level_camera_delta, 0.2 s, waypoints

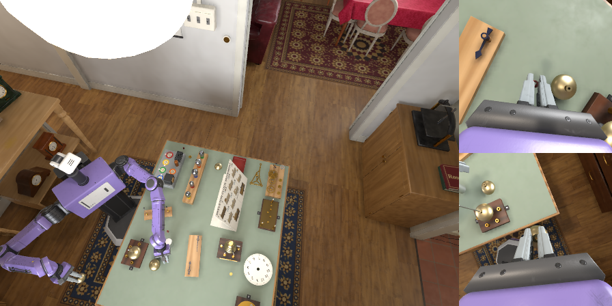R -801 1539 82, 40 89 -19, -43 0 -90, 15. L -365 1723 194, 12 88 -46, -97 1 -24, 12. Base. Camera 1795, 2 86 50, 100 -3 0

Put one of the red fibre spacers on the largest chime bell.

R500500500500500500485 L455449513500497501489
